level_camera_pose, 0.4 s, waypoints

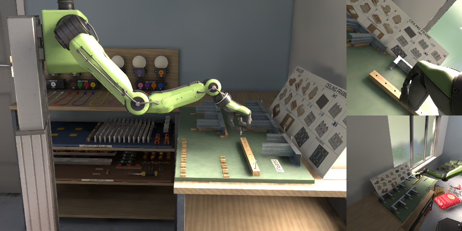R 272 480 1426, 13 99 -7, 99 -12 4, 0, tips 18 39 106, 19 52 108, 7 43 67, -10 42 59. Base. Camera 579, 0 28 96, 100 0 0
R568620607513599493599488504000t500500500i500500500m500500500r500500500 B500500500

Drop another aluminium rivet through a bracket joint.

R568620607512599493599488504001t501503498i501497498 B500500507
